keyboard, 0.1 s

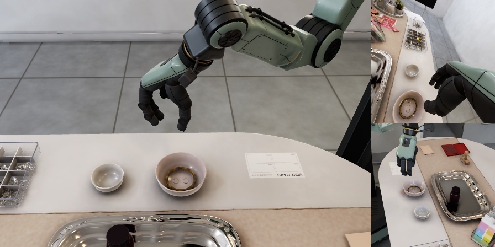R -34 490 535, 10 99 -8, -85 13 51, 45, tips 20 24 148, 30 88 150, 8 88 149, -13 49 79. Camera 674, 0 68 73, 100 0 0

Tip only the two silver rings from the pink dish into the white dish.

> d6 f6 s5 e2 l1 z3
